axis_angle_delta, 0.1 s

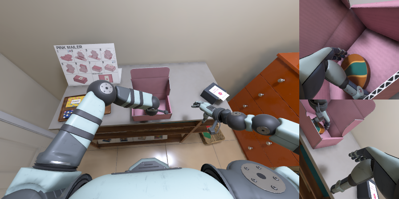R 381 -293 949, 16 7 -98, 93 33 17, 81, tips 13 -11 103, 18 87 105, 3 89 106, -11 90 102. L 500 -50 818, 1 -1 -100, -100 -1 -1, 81, tips 13 19 99, 17 -97 100, 3 -98 101, -11 -98 97. Base. Head -4 56. Camera 125 -8 1497, 56 -4 -83, -7 -100 0

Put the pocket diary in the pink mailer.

right rotation: 0.46 -0.04 0.89 0.1; thumb: 0.0 0.0 0.1; index: 0.0 0.1 0.0; middle: 0.0 0.0 0.0; ring: 0.0 0.0 0.0
left position: 0.0 0.2 3.4; thumb: 0.0 -0.7 0.3; index: 0.0 0.6 0.3; middle: 0.0 0.3 0.1; ring: 0.0 0.2 0.1
base: 0.0 0.0 0.0
